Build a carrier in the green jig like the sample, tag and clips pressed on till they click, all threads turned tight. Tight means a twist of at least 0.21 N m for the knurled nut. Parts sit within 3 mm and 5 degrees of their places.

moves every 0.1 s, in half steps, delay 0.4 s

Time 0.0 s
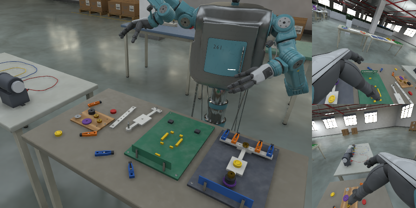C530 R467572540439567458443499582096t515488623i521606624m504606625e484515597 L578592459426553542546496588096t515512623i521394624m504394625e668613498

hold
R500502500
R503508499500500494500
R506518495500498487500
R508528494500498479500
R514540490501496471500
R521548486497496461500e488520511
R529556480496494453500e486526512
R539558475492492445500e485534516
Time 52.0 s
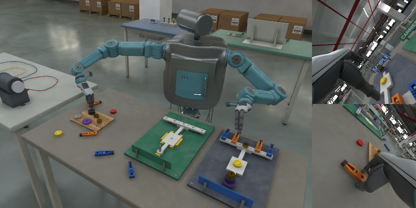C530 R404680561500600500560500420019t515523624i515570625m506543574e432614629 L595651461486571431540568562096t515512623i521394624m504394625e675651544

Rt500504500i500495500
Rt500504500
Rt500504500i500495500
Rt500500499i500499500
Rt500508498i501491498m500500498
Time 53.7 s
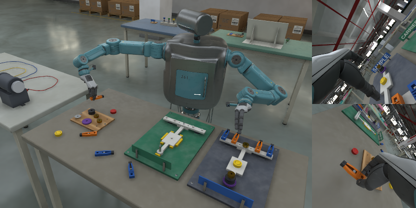C530 R414663556490599494562502422007t515531624i515562625m506544567e434612639 L595651461486571431540568562096t515512623i521394624m504394625e675651544

R619480453479490508500m500501498
R619482453479488502500
R617486453480488498500
R617490453483488495500
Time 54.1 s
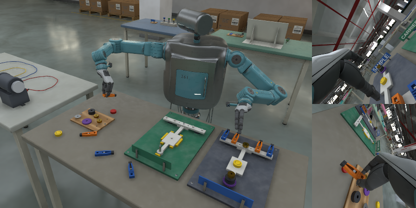C530 R438655547476595478567499425007t515531624i515562625m506544564e436613644 L595651461486571431540568562096t515512623i521394624m504394625e675651544

R617492453486488490500
R615494452490488486500
R616496450492488485500e487480408
R616498450498488485500e493478395
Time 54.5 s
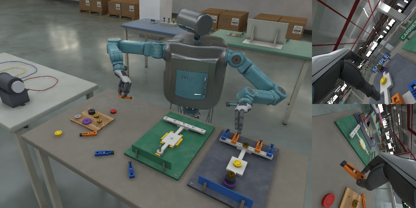C530 R463651536478590462572489432007t515531624i515562625m506545563e434612637 L595651461486571431540568562096t515512623i521394624m504394625e675651544

R614498450503488484500
R615504448509488484500
R615504448512490487500
R615506448516490490500e544486365
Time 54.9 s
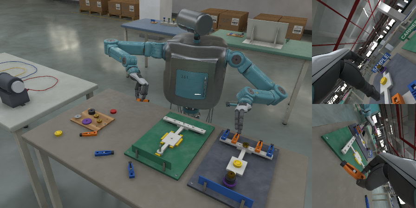C530 R489650525491590457576478439007t515531624i515562625m506545563e431608618 L595651461486571431540568562096t515512623i521394624m504394625e675651544

R615510446521490494500e559482365
R617514446524490497500e574484368
R617518446527492500500e592490373
R615522446530492503500e605494384
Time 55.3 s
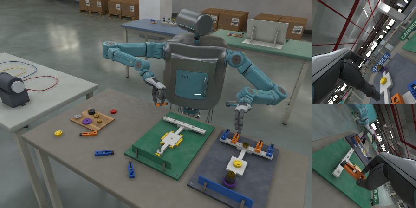C530 R514651514503594465579477443007t515531624i515562625m506545563e437606590 L595651461486571431540568562096t515512623i521394624m504394625e675651544

R605532451530492505500e611504400
R591542457527494508500
R564548470519496506500
R529548486508498502500
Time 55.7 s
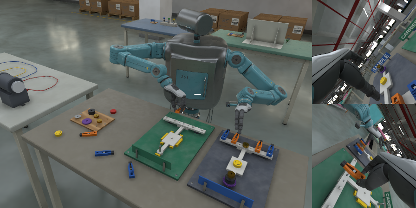C530 R539655503504599486583488445007t515531624i515562625m506545563e456603562 L595651461486571431540568562096t515512623i521394624m504394625e675651544

R506538495
hold
R500504500
hold
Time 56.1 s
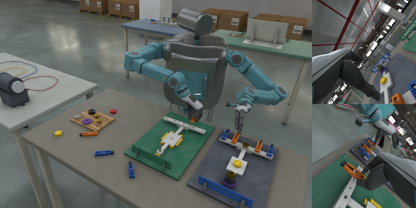C530 R553665498500600500585500447007t515531624i515562625m506545563e473608550 L596651461486571431540568562096t515512623i521394624m504394625e675651544

hold
hold
hold
R497500501
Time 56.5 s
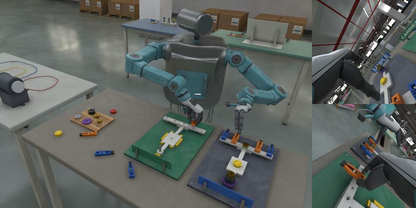C530 R553667498500600500585499447007t515531624i515562625m506545563e473609550 L595651461486571431540568562096t515512623i521394624m504394625e675651544

hold
hold
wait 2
R503502499504498501500
R503504499506498500500
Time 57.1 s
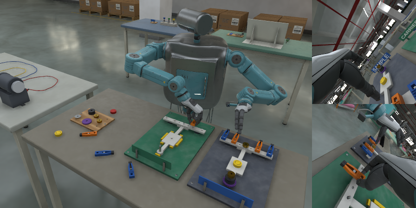C530 R553667498500600500585499447007t515531624i515562625m506545563e472609550 L595651461486571431540568562096t515512623i521394624m504394625e675651544

R503508499
R500510500
R500510500
R500512500
R500512500
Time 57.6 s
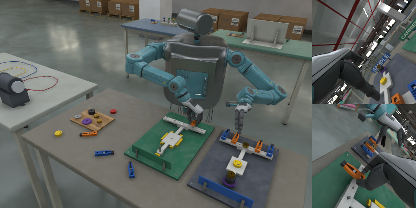C530 R553668498500600502585501447007t515531624i515562625m506545563e474610550 L596651461486571431540568562096t515512623i521394624m504394625e675651544

R500510500
R500506500
hold
hold
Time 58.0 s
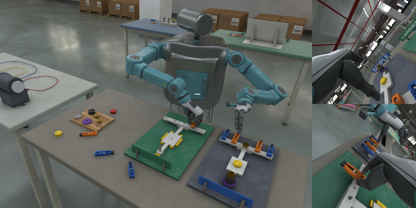C530 R553670498500600502585501447007t515531624i515562625m506545563e474611550 L595651461486571431540568562096t515512623i521394624m504394625e675651544

Rt501514496i502487496
Rt500503499i500497499
Rt500499500i500501500
Rt500499500i500501500
R500498500t500498500i500502500
R500492500t500498500i500502500
R500486500t500494500i500506500m500500502
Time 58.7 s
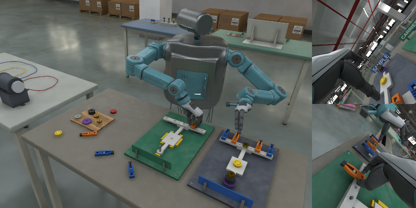C530 R553671498501600502585501447010t515529624i515564625m506545563e474612550 L595651461486571431540568562096t515512623i521394624m504394625e675651544

R498478499501500503500m500499507
R488466505508500513500m500499509e512462495
R480462511515500526500m500499507
R480486511517500526500m500500505
R485514508513500519500
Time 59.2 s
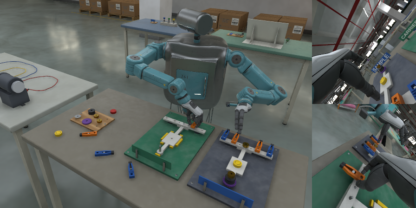C530 R553669498500600503585501447015t515526624i515568625m506544564e474610550 L595651461486571431540568562096t515512623i521394624m504394625e675651544

R492518504507500511500
Rm500500501
hold
R500500500
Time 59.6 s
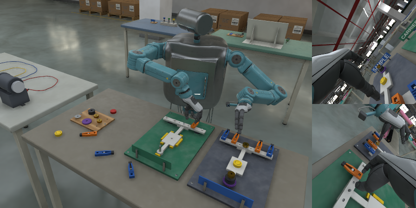C530 R549665500485598512583519448019t515523624i515570625m507543572e478604548 L596651461486571431540568562096t515512623i521394624m504394625e675651544

hold
R500506500
R500512500
R500514500
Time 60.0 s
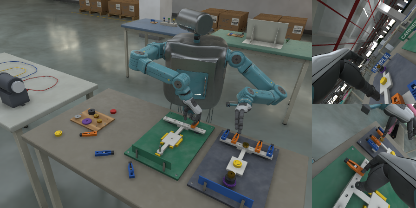C530 R548666500482597514583523449019t515523624i515570625m507543574e479604548 L595651461486571431540568562096t515512623i521394624m504394625e675651544

R499518502
R497524501
R497528503i500504501
R494530505
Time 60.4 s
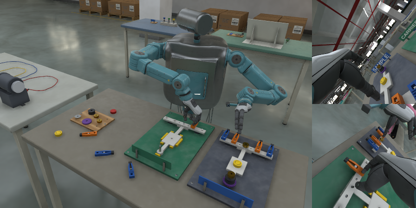C530 R548667500482598514583522448018t515523624i515569625m507543574e479605548 L596651461486571431540568561096t515512623i521394624m504394625e675651544

R494532505i499508503
R492532506i499509503
Ri499511504
Ri499513503
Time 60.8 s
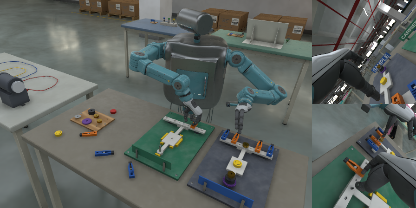C530 R549668499484598512583520448016t515523624i516565623m507543574e479606548 L596651461486571431540568561096t515512623i521394624m504394625e675651544

Ri499515503
R489528507t500498500i500518503
R489512509503500503500t500494500i500525502
R489492509500500500500t500494500i500527502
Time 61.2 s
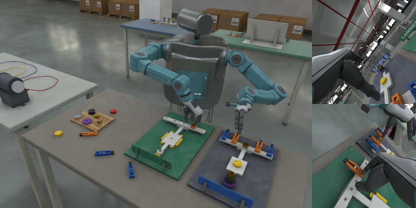C530 R549668499484598512583520448015t515523624i515564624m507543574e479606548 L596651462486571431540568561096t515512623i521394624m504394625e675651544

R492482506i500526501
R496474501i501518499
R482456497503510499500i500501499
R456440495503524497500i499488500
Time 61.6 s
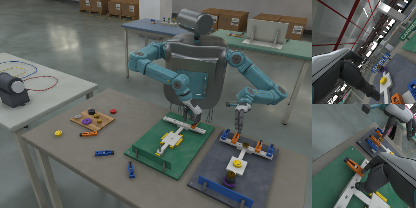C530 R547667501484598511583519448027t515519624i515577626m507543574e477605549 L595651461486571431540568562096t515512623i521394624m504394625e675651544

R423440491504538493500i499485500e445464535
R397452489507550490500e431470548
R384464489509556486500e424484556
R379472492507558485500i500498500e424492564
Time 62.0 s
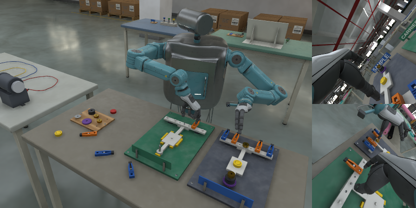C530 R543658500487598513579519442034t515517624i515588626m507543574e473601551 L596651461486571431540568561096t515512623i521394624m504394625e675651544

R377478493505558485500e429494568
R373482492502558486500
R372488494500558485500
R371490496500560485500
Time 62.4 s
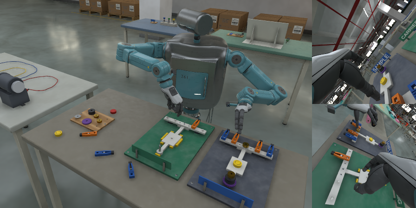C530 R520650498503598520552516416029t515517624i515578626m507543574e457597563 L595651461486571431540568561096t515512623i521394624m504394625e675651544

R373492496498560485500
R373494496496558486500e463506564
R373498496494558486500e470506558
R375500499492560487500e475506553
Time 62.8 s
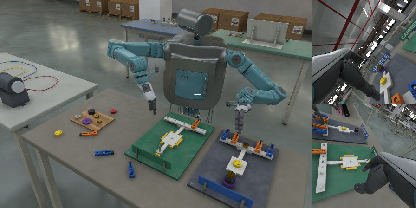C530 R493646497523596516513513402028t515517624i515577626m507543574e444598577 L595651461486571431540568561096t515512623i521394624m504394625e675651544

R375502499492560487500
R375502499491558489500
R377508499488558490500
R377510497488558492500
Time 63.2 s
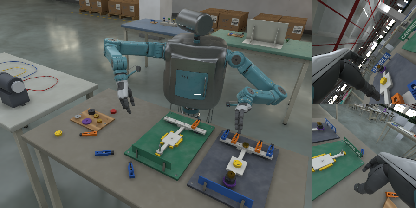C530 R467645495537593498471510405028t515517624i515577626m507543574e437600590 L595651461486571431540568562096t515512623i521394624m504394625e675651544

R379512498487558494500e493510521
R379514498485558495500e496504511
R379516498485558495500
R382520497484558497500
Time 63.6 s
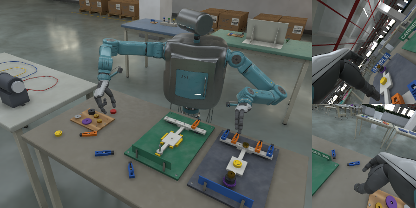C530 R440646494539589474434507425028t515517624i515577626m507543574e434603598 L595651461486571431540568562096t515512623i521394624m504394625e675651544

R384526495484558499500
R386530496485556502500
R390540495485554502500
R397548495486552504500e517524447
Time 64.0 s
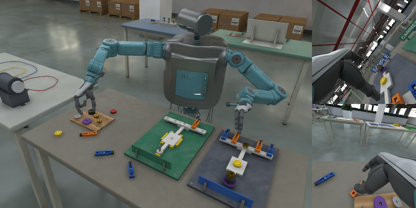C530 R413649493526583451409504459028t515517624i515577626m507543574e434605600 L595651461486571431540568562096t515512623i521394624m504394625e675651544

R416558495488544505500
R441564494492530504500
R470562497495516503500
R489550496497508501500
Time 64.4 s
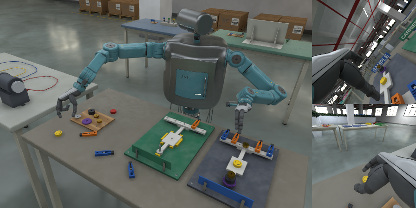C530 R389657492503577436400501498028t515517624i515577626m507543574e436610592 L595651461486571431540568562096t515512623i521394624m504394625e675651544

R499528497
R503510499
hold
hold
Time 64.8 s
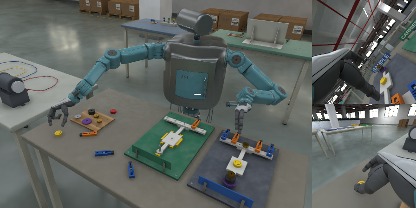C530 R380669491492574433401500512028t515517624i515577626m507543574e439617584 L595651461486571431540568562096t515512623i521394624m504394625e675651544

R500514500502500501500
R500528500
R501534498
R500534500
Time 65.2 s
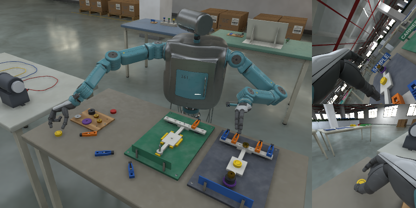C530 R380671491491574433401500513028t515517624i515577626m507543574e440618583 L595651461486571431540568562096t515512623i521394624m504394625e675651544

R502528501
R500520500
R500512500
hold
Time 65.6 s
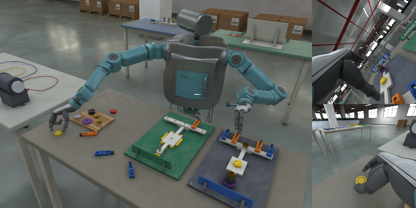C530 R380677491491575434401500513028t515517624i515577626m507543574e441621581 L595651461486571431540568562096t515512623i521394624m504394625e675651544

hold
Rt500502500i500497500
R501500498500498500500t500504500i500494500
hold
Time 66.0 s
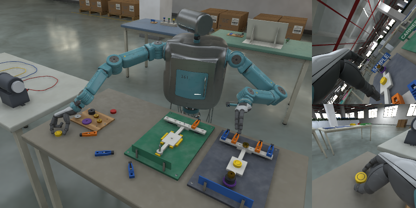C530 R380680491491575434401500513028t515517624i515577626m507543574e442623581 L595651461486571431540568562096t515512623i521394624m504394625e675651544

R500500500500500500500t500504500i500494500
R500500500500502500500t500504500i500494500
Ri500494500
Rt500499500i500498500
R500498500t500505499i501494498
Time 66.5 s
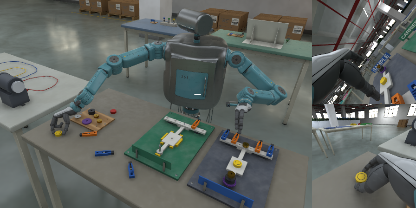C530 R380680491492575434401500512022t515520624i515571626m507543574e442623581 L595651461486571431540568562096t515512623i521394624m504394625e675651544

R500494500t501510498i502490497m500500497
R500488500t501514497i502487496
R500482500m500500497
R502474501t501514497i501488497m500500497e494478506
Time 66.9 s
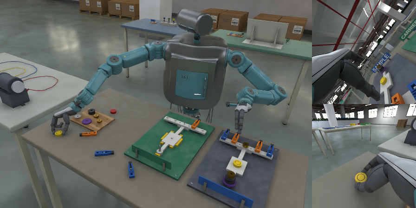C530 R380680491491575434401500513020t515520624i515568626m507543574e442623580 L595651461486571431540568562096t515512623i521394624m504394625e675651544

R517456499500496500500m500500497
R539438497500494500500m500500497
R569434494500490500500
R595442492500484500500m500500497
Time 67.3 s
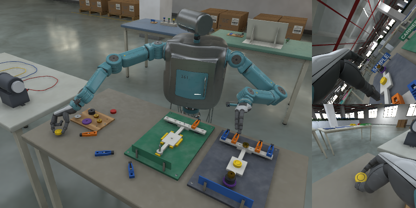C530 R380676490491575434401500513018t515522624i516567625m507543570e441620581 L595651461486571431540568562096t515512623i521394624m504394625e675651544

R612454491501482498500e486470531
R619466489501480498500e492474525
R621474487500480500500m500501498e496482511
R621480487500480500500e499488504
